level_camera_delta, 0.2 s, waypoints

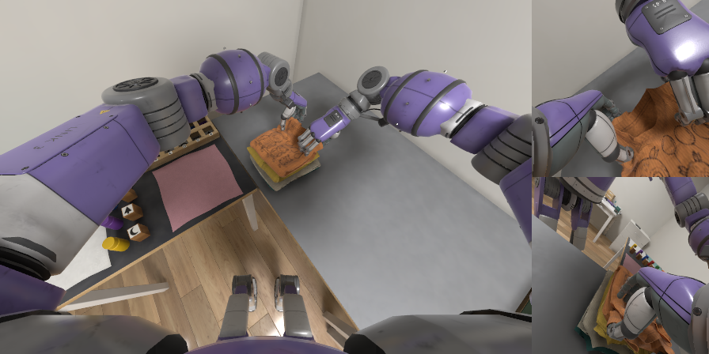R 157 466 354, -14 99 8, -88 -9 -47, 51, tips 15 14 125, 21 79 125, 4 80 125, -13 80 122. L 87 465 459, -10 99 -7, -82 -12 -56, 51, tips 15 -14 124, 21 -80 126, 4 -80 125, -13 -80 122. Base. Head 0 62. Camera 571, 0 88 47, 100 0 0

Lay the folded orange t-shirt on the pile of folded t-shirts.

R502499501501500498499t500500500i500500500m500500500r500500500 L502499501502500498500t500501500i500500500m500500500r500501500 B500500500
